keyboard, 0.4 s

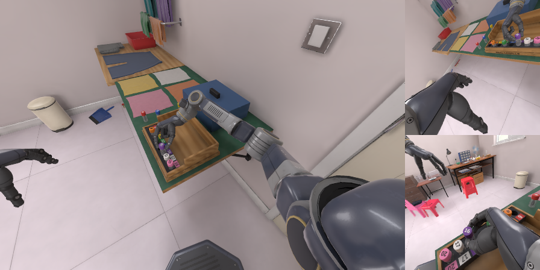R -164 469 386, -17 68 -71, -97 2 25, 19, tips 14 29 125, 24 63 126, 6 63 125, -10 42 60, -21 40 54. L -441 364 183, 1 100 0, 2 0 -100, 96, tips 15 12 123, 21 -106 124, 4 -106 125, -13 -107 122, -28 -104 102. Base. Camera 556, 0 72 69, 100 0 0

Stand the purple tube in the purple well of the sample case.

R> f7 x14
